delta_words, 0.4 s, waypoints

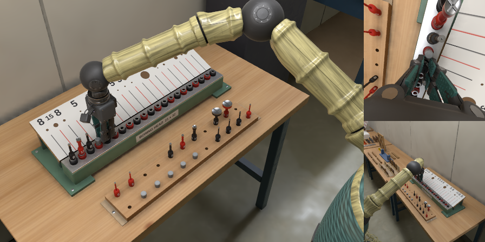R -243 928 883, -1 100 0, -70 0 72, 13. Base. Camera 1043, 0 70 71, 100 0 0

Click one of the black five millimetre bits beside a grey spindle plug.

R down 16 tipaway 0 close 13 B500500500
